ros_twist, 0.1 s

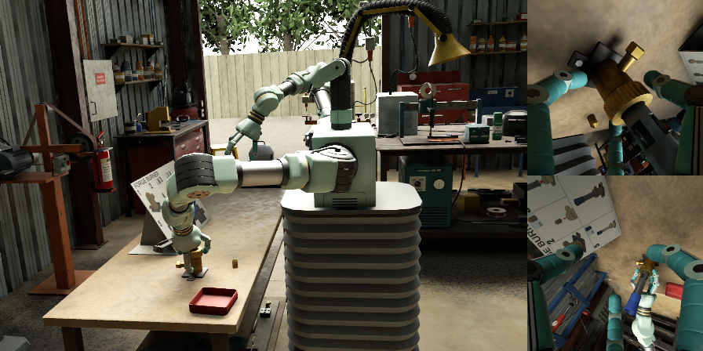R 413 -248 326, 52 17 -84, -62 75 -23, 81, tips 0 -49 147, 42 24 147, -42 24 147. L 499 67 67, 7 -56 -82, 91 -29 28, 73, tips 0 45 147, 38 -22 146, -39 -22 147. Base. Camera 22 1475 653, 16 -96 -22, -99 -15 -5

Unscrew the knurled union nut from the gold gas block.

right_twist: {linear: {x: 0.000, y: 0.000, z: 0.000}, angular: {x: 0.00, y: 0.00, z: 0.00}}
right_gripper: {position: 0.082}
right_thumb: {thumb_x: 0.000, thumb_y: 0.000, thumb_z: 0.000}
right_index: {index_x: 0.000, index_y: 0.000, index_z: 0.000}
right_middle: {middle_x: 0.000, middle_y: 0.000, middle_z: 0.000}
left_twist: {linear: {x: 0.013, y: 0.002, z: -0.001}, angular: {x: 0.01, y: 0.02, z: -0.57}}
left_gripper: {position: 0.073}
left_thumb: {thumb_x: 0.000, thumb_y: 0.000, thumb_z: 0.000}
left_index: {index_x: 0.000, index_y: 0.000, index_z: 0.000}
left_middle: {middle_x: 0.000, middle_y: 0.000, middle_z: 0.000}
cmd_vel: {linear: {x: 0.000, y: 0.000}, angular: {z: 0.00}}
